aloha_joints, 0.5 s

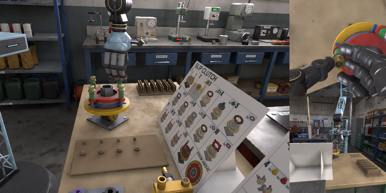R joints -35 37 -21 108 20 40 95, 660 205 1031, -1 0 -100, -4 -100 0, 14, tips 0 -17 175, 30 10 176, 0 20 179, -30 10 176. Torso joints 622. Base. Camera 991 -570 1308, -24 88 -41, 96 28 4
[-0.611, 0.640, -0.369, 1.878, 0.349, 0.694, 1.650, 0.09, 0.000, -0.017, 0.175, 0.030, 0.010, 0.176, 0.000, 0.020, 0.179, -0.030, 0.010, 0.176, 0.622, 0.000, 0.000, 0.000]

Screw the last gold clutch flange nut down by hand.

[-0.772, 0.697, -0.586, 1.877, 0.553, 0.742, 2.369, 0.00, 0.000, -0.009, 0.172, 0.030, 0.010, 0.176, 0.000, 0.008, 0.175, -0.030, 0.010, 0.176, 0.622, 0.000, 0.000, 0.000]
